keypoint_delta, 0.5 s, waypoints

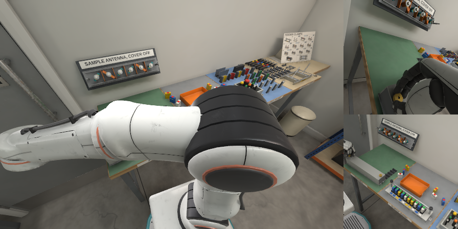R -299 506 289, 0 100 2, 31 -2 95, 14, tips 22 51 175, 34 86 177, 9 87 177, -14 60 79, -31 60 72. Base. Camera 611, 0 71 70, 100 0 0

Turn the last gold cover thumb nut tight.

R499501501500499515504500483t503530488i497485495m499485493r500500500l501500500 B500500500
